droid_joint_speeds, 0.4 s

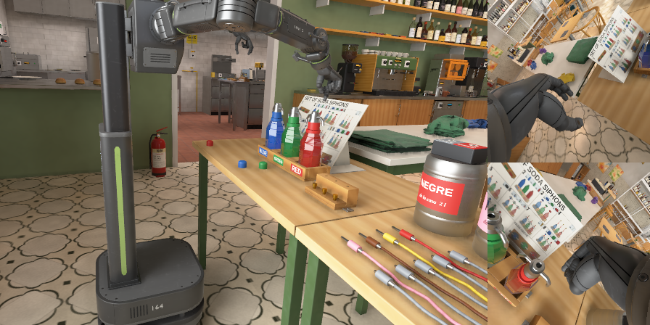R joints 106 76 -115 95 86 -43 12, 550 -412 1041, 0 0 -100, 99 17 0, 0, tips 17 37 67, 14 40 104, 5 36 62, -9 34 56, -19 32 50. L joints 124 66 -110 98 102 -62 6, 543 299 1205, 0 -1 -100, -90 44 0, 44, tips 13 -11 104, 20 -68 106, 6 -67 105, -9 -34 56, -18 -33 50. Torso joints 791. Base. Camera -160 -1330 1123, 40 88 -28, 92 -40 5

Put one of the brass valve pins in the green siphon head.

[0.00, 0.00, 0.00, 0.00, 0.00, 0.00, 0.00, 0.20, -0.012, -0.108, 0.091, 0.007, 0.115, 0.003, 0.001, 0.109, 0.109, 0.000, 0.000, 0.000, 0.000, 0.000, 0.000, 0.00, 0.00, 0.00, 0.00, 0.00, 0.00, 0.00, 0.45, 0.000, 0.000, 0.000, 0.000, 0.000, 0.000, 0.000, 0.000, 0.000, 0.000, 0.000, 0.000, 0.000, 0.000, 0.000, 0.000, 0.000, 0.000, 0.000]
